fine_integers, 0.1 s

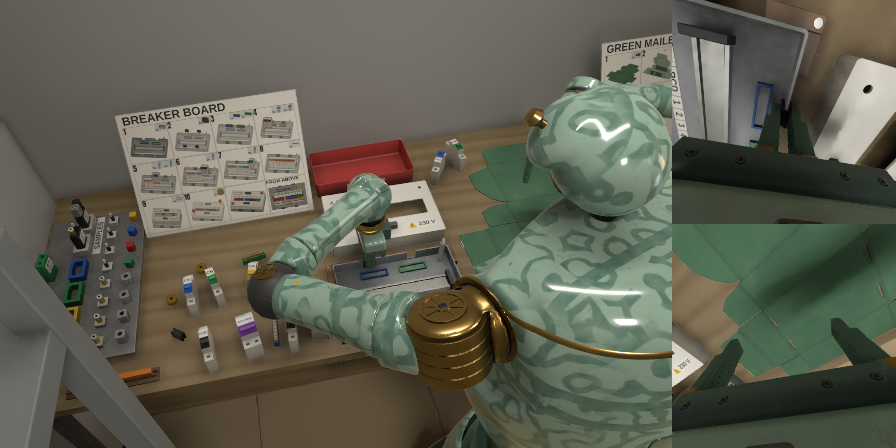R 361 -291 952, 0 0 -100, -67 -74 0, 110. L 465 126 828, 0 0 -100, 95 -31 0, 11. Base. Camera -158 508 1761, 60 -30 -74, -49 -87 -5
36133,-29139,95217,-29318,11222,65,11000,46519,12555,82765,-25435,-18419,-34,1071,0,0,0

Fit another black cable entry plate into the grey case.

36166,-29152,95189,-29319,11225,72,11000,46565,12550,82716,-25432,-18418,-28,2771,0,8,-2
